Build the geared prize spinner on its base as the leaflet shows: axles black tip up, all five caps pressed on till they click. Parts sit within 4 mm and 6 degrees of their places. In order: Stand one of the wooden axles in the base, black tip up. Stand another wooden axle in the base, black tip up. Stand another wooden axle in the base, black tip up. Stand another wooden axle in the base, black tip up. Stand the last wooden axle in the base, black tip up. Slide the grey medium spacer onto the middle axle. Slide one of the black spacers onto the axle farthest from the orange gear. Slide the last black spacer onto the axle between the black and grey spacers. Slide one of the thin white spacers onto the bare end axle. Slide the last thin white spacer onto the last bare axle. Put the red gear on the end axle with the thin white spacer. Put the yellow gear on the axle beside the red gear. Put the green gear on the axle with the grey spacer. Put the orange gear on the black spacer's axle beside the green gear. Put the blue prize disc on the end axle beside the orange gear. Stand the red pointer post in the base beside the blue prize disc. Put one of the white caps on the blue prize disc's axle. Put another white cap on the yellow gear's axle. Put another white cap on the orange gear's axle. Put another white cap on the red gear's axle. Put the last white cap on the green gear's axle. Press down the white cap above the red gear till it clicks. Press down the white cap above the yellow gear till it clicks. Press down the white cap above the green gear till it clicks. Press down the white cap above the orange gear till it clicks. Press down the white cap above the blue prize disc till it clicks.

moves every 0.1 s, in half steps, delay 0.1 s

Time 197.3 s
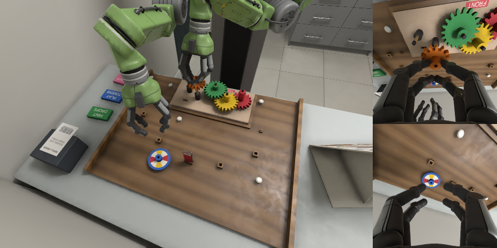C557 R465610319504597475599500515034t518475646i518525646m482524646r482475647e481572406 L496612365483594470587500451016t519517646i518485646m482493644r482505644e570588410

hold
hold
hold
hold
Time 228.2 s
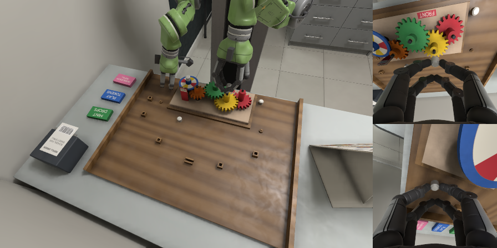C557 R466641392474597500502500400014t518486646i518515646m482506646r482494646e496591467 L521611354487596477586499448013t519515646i518486647m482493646r482504646e580587413

Ri500487495r500512494
hold
L501498502
hold
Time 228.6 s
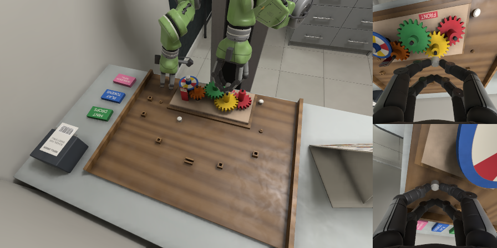C557 R466641392474597500502500400013t518486646i518515646m482505646r482494646e496591467 L521612354487597478585500448013t519515646i518486647m482493646r482504646e581587413

hold
L501500502
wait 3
L501512502501500502500
L501524502
L501528502
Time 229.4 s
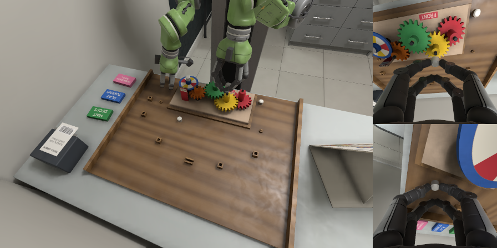C557 R466641392474597500502500400013t518486646i518515646m482505646r482494646e496591467 L521613354487597478585500448013t519515646i518486647m482493646r482504646e581588413

L501522502
L501518502
L501514502
L500510500
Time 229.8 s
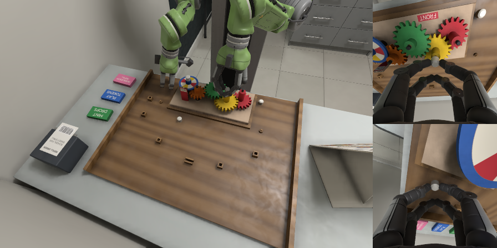C557 R466641392474597500502500400013t518486646i518515646m482505646r482494646e496591467 L521618354486597478585500448013t519515646i518486647m482493646r482504646e582591414

L501508502
hold
L501502502
hold
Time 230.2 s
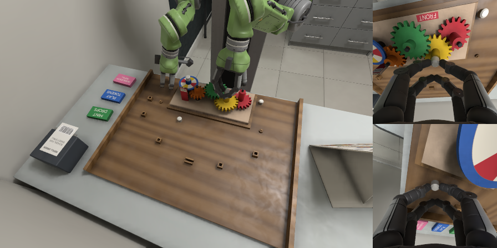C557 R466641392474597500502500400013t518486646i518515646m482505646r482494646e496591467 L521620354486597478585501448013t519515646i518486647m482493646r482504646e582591414

hold
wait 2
Lt500491496
L503500500
hold
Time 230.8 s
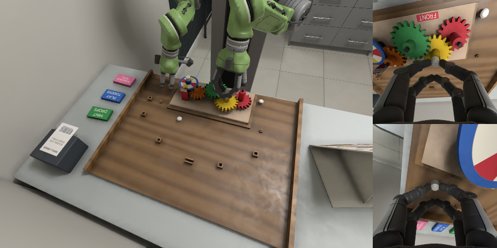C557 R466641392474597500502500400013t518486646i518515646m482505646r482494646e496591467 L521620354486597478585501448013t519514646i518486647m482493646r482504646e582592414

hold
hold
R500476500500496500500 Lt500495498i500507498m500506497r500494497
R503452498500490500500 L500498500t500501500i500501500m500501500r500499500
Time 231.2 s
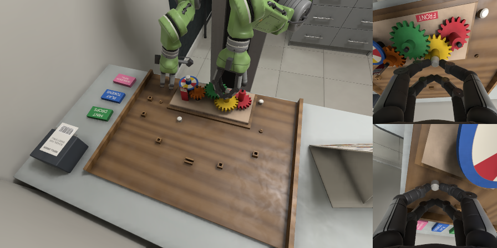C557 R466641392474597500502500400013t518486646i518515646m482505646r482494646e496591467 L522620354486597478585501448013t519514646i518485647m482493646r482504646e582592414

R512430489500472500500 Li500499500m500499500r500501500
R524420479500454500500 L501498502t500502500i500498500m500499500r500501500
R534422469500442500500 Lt500502500m500498500r500502500
R543432460500436500500 L504496502500498500500t500503500i500497500m500497500r500503500
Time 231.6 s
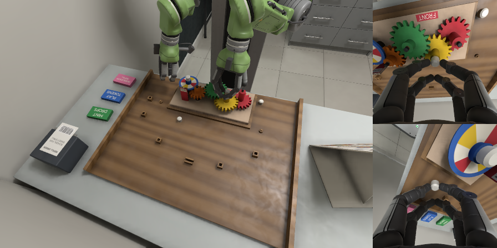C557 R469626388475597493526500403013t518486646i518515646m482505646r482494646e495588466 L522620354486597478585501448018t519517646i518483647m482491646r482506646e582591414

R551442454500430500500 L511486502500492500500t500508500i500492499m500487500r500513500
R557452452500430500500 L527476502500482500500t500509500i500492499m500485500r500517500e510484510
R561460449500430500500e495510454 L548474504500464500500t500506500r500515500e520480517
R567468447500432500500e497512447 L568480507500446500500t500501500e526486525
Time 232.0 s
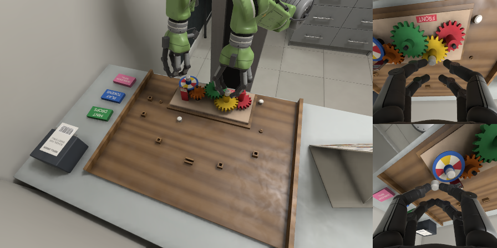C557 R479615378481597482568500427013t518486646i518515646m482505646r482494646e494586461 L525616354488597477590501456033t519525646i518476646m482480646r482519646e583590415

R567478447500442500500e500508447 L576490508500432500500
R565484451499454498500e504498452 L575498506499426498500
R551496461499468498500 L573510507499424498500
R535506473499482498500t500509496 L569518508502424499500
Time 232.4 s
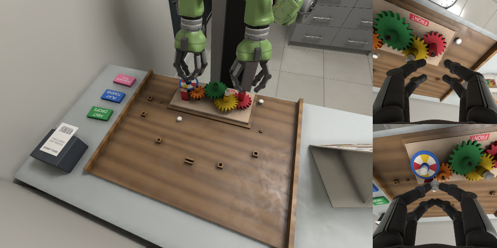C557 R493611367489597476591500459013t518486646i518515646m482505646r482494646e494587450 L541615355500597474600501503034t519525646i518475646m482476646r482525646e589588420

R518506487499492498500 L563526510502424499500
R505502496 L558532511500422497500
R498500501500500500500 L553542510499424498500
R500500503 L546550511500428500500e507512512
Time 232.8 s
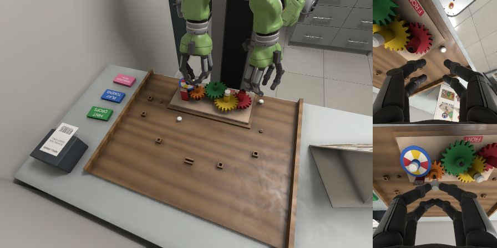C557 R496612365491597476593500464013t518486646i518515646m482505646r482494646e494588447 L554621357514597478584500555034t519525646i518475646m482475646r482525646e592590424

Re500496500 L536558511500436500500e504512509
L526560508502448499500
L515550506499464498500
L507536502499478498500
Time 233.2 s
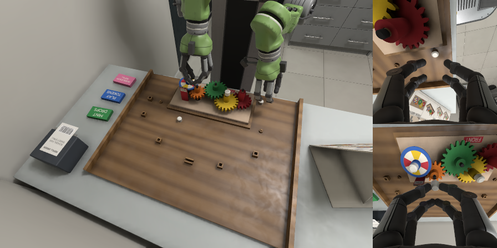C557 R496612365490597476593500464013t518486646i518515646m482505646r482494646e494588447 L561633359522597486554500584034t519525646i518475646m482475646r482525646e592594426

L501520502
hold
L500500503
hold
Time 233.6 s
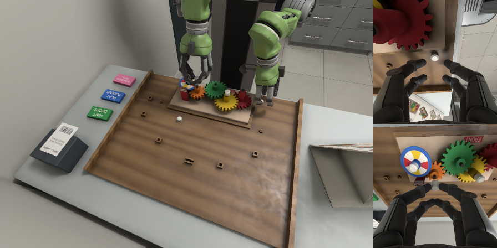C557 R496612365490597476593500464013t518486646i518515646m482505646r482494646e494588447 L561636359523596487548500588034t519525646i518475646m482475646r482525646e592596426

hold
hold
hold
R498512501 L498512501t500496500i500504500m500504500r500495500
R498524501 L498524501
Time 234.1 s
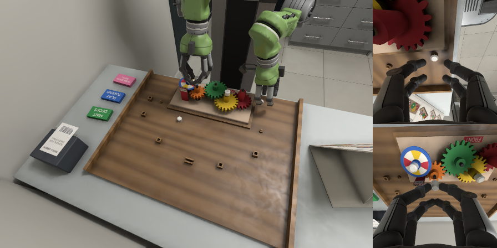C557 R496612365490597476593500464013t518486646i518515646m482505646r482494646e494588447 L561637359523597487548500588034t519525646i518475646m482476646r482525646e592596426

R498526501 L500524500t500496500i500504500m500504500
R498522501 L500516500t500496500i500504500m500504500r500495500
R500518503 Lt500496500i500504500m500504500r500495500
R500514503 Lt500496500i500504500m500504500r500495500
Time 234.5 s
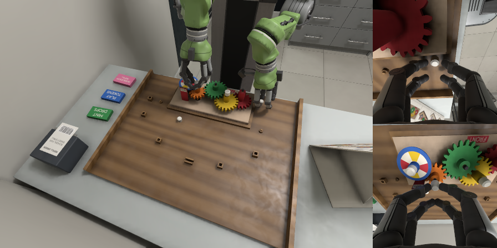C557 R496617365490597476593500464013t518486646i518515646m482505646r482494646e494590448 L561641359523596487548500588024t519519646i518480646m482480646r482519646e593598426

R501510502499500498500 Lt500496500i500504500m500504500r500495500
R501508502 Lt500496500i500504500m500504500r500495500
Lt500496500i500504500m500504500r500495500
Lt500501500i500499500m500504500r500495500
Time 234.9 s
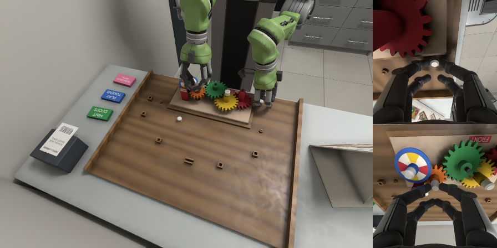C557 R496619365491597476593499463013t518486646i518515646m482505646r482494646e494591449 L561641359523597487548500587016t519515646i518483647m482485646r482513647e593599426

Li500499500m500504500r500495500
Lm500504500r500495500
Rt500507497i500490497m500491496r500509496 Lm500504500r500495500
Rt500502499i500497499m500497499r500503499 Lm500504500r500496500
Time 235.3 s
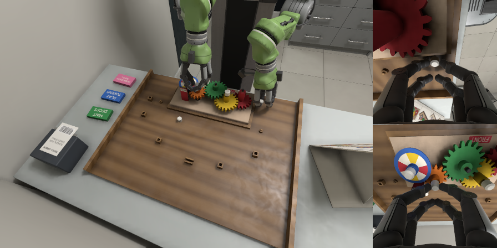C557 R496619365491597476593499464013t518486646i518515646m482505646r482494646e494591449 L561641359523597487548500587018t519516646i518482647m482490646r482507647e593599426

Rt500499500i500501500m500501500r500499500 Lm500505500
Rt500499500i500501500m500501500r500499500 Lm500505500
Rt500498500i500502500m500502500r500498500 Lt500497499i500505498m500504498r500495497
Rt500498500i500502500m500502500r500498500 Lt500498500i500503500m500503499r500498499
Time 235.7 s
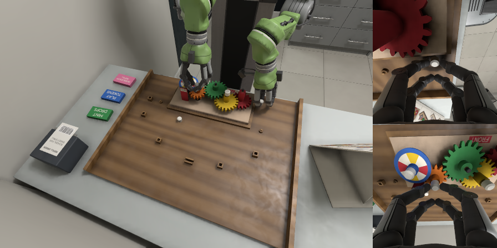C557 R496619365491597476593499464017t518485646i518517647m482507646r482492646e494591449 L561641359523597487548500587018t519516646i518483647m482493647r482506647e593599426

R499496498t500494500i500505500m500507500r500493500 Lt500496500i500505500m500503499
R490486490500494500500t500490500i500510500m500516500r500484500 Lt500498499i500503499m500506498r500495498
R479478476500486500500t500492500i500508500m500515500 Lt500495497i500509496m500511495r500489495
R463490455500470500500t500496500i500504500m500511500 Lt500492496i500513494m500515493r500485493
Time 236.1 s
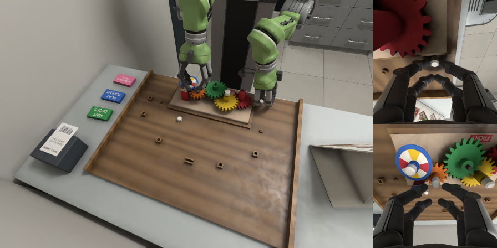C557 R495618363492597475594499466031t518477646i518524647m482517646r482483646e494591448 L561641359523597487548500587015t519515646i518484647m482493647r482506647e593599426

R453512438500454500500i500499500
R449536433500444500500i500499500 Li500511496
R452550436498440501500i500499500
R460562450498446501500r500499500
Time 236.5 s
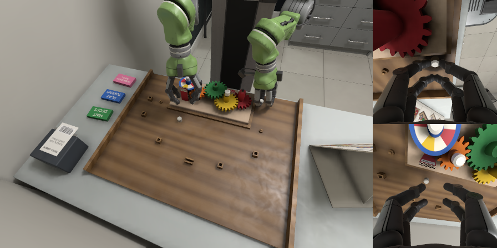C557 R486622351500597475600499498035t518475646i518525647m482524646r482476646e492592438 L561641359523597487548500587013t519515646i518485646m482494646r482505647e593599426

R469564463498456501500
R483558480498470501500
R493544490497484502500
R499524498
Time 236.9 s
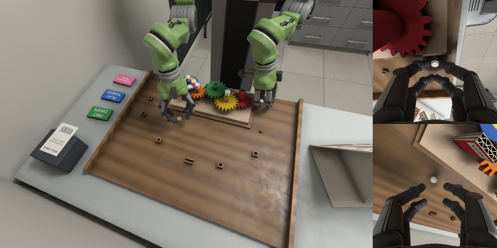C557 R480634344507597476597499526035t518475646i518525647m482525646r482475646e489596431 L561641359523597487548500587013t519514646i518485646m482494646r482505647e593599426

R501508502498498501500
hold
hold
hold
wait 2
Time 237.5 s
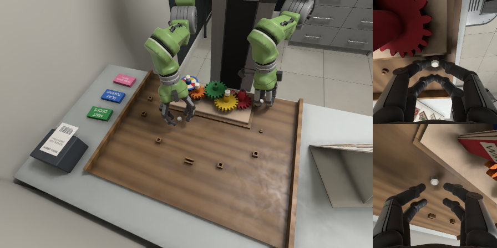C557 R480636343507597475596500528035t518475646i518525647m482525646r482475646e489597432 L561641359523597487548500587013t519514646i518485646m482494646r482505647e593599426

R500512503t500504500i500495500m500496500r500504500 L498480501500504500500
R500526500 L496460501500512500500
R498526501t500504500i500495500m500496500r500504500 L489446498500532500500
R500514500t500504500i500495500m500496500r500504500 L479440496500550500500
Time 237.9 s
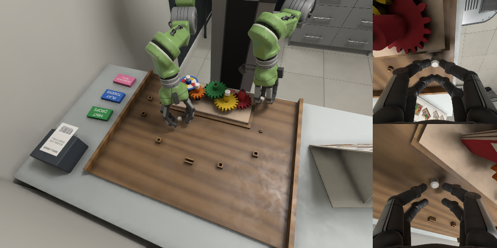C557 R480640343507597475596500528027t518478646i518521647m482522646r482478646e489598432 L560636359522597486554500584013t519514646i518485646m482494646r482505647e592597426

Rt500504500i500495500m500496500r500504500 L471440495500564500500
R501500502t500504500i500495500m500496500r500504500 L466446495500570500500
Rt500504500i500495500m500496500r500504500 L464450495500572500500
Rt500504500i500495500m500496500r500504500 L459452496500574500500
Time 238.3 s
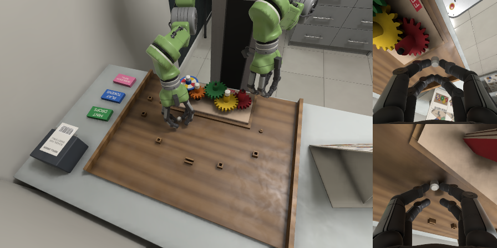C557 R480641343507597475596500528017t518483646i518516647m482517646r482482646e489599432 L554624357513597478586500552013t519514646i518485646m482494646r482505647e593592425

Rt500499500i500499499m500496500r500504500 L458454497500574500500
Rt500499500i500500499m500496500r500504500 L456456498500570500500e493478490
Rm500496500r500504500e499506498 L453460498500562500500e490474487
Rm500495500r500504500 L452466499498550501500e488478484
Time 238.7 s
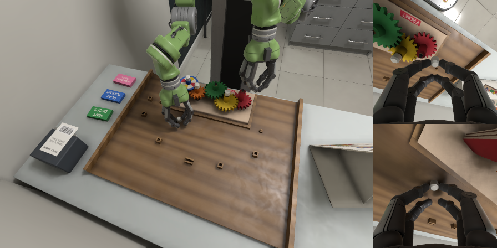C557 R480641343507597475596500528017t518482647i518515646m482513646r482487646e490598432 L545615356501597474600500503013t519514646i518485646m482494646r482505647e592589424

Rm500495500r500504500 L460482500500534500500e486494485
Rm500495500r500504500 L470492500500520500500
Rm500495500r500504500 L484500502500510500500
Rr500504500
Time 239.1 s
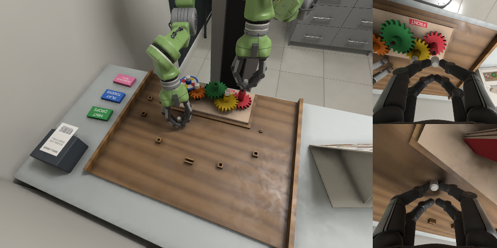C557 R480641343507597475596500528017t518482647i518515646m482507647r482491646e489599432 L537612356496597474598499481013t519514646i518485646m482494646r482505647e589586420

Rt500502500i500499500m500499500r500501500 L501500502500500503500
Rt500506498i500493498m500494497r500506497
Rt500509497i500488496m500488494r500511495
Rt500510496i500486495m500486493r500513494 L501498502
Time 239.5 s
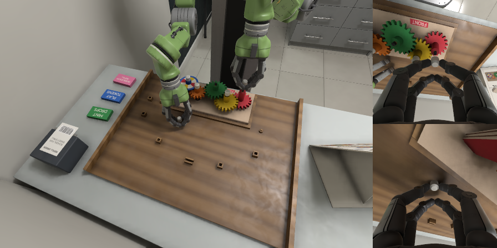C557 R480641343507597475596500528014t518484646i518514646m482506646r482493646e489599432 L537612356494597474598500480013t519514646i518485646m482494646r482505647e589586420

Rm500487494
hold
hold
L501512502502500499500
L501526502503500498500
